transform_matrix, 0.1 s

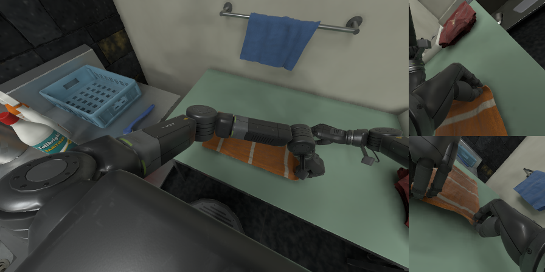R 567 -237 27, 5 36 -93, 12 93 36, 0, tips 14 47 122, 22 56 126, 4 55 125, -13 50 122, -27 52 109. L 397 -231 26, 1 1 -100, -12 99 1, 0, tips 16 -40 124, 22 -54 127, 3 -51 126, -13 -48 122, -28 -50 109. Base. Head 26 54. Camera 76 29 576, 49 25 -83, 43 -90 -2
right matrix: -0.991 0.124 0.049 0.567 0.133 0.925 0.356 -0.237 -0.002 0.359 -0.933 0.027; gripper: 0.000; thumb: 0.014 0.047 0.122; index: 0.022 0.056 0.126; middle: 0.004 0.055 0.125; ring: -0.013 0.050 0.122; little: -0.027 0.052 0.109
left matrix: -0.992 -0.123 0.007 0.397 -0.123 0.992 0.008 -0.231 -0.008 0.007 -1.000 0.026; gripper: 0.000; thumb: 0.016 -0.040 0.124; index: 0.022 -0.054 0.127; middle: 0.003 -0.051 0.126; ring: -0.013 -0.048 0.122; little: -0.028 -0.050 0.109
base: 0.000 0.000 0.000
head: 0.449 0.949

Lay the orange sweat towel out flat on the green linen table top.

right matrix: -0.991 0.126 0.044 0.568 0.133 0.942 0.309 -0.241 -0.002 0.312 -0.950 0.026; gripper: 0.007; thumb: 0.015 0.035 0.124; index: 0.021 0.059 0.125; middle: 0.004 0.060 0.125; ring: -0.013 0.060 0.122; little: -0.028 0.061 0.109
left matrix: -0.992 -0.124 0.006 0.395 -0.124 0.992 0.008 -0.236 -0.007 0.007 -1.000 0.024; gripper: 0.005; thumb: 0.015 -0.034 0.124; index: 0.021 -0.059 0.126; middle: 0.004 -0.059 0.126; ring: -0.013 -0.058 0.122; little: -0.028 -0.059 0.109
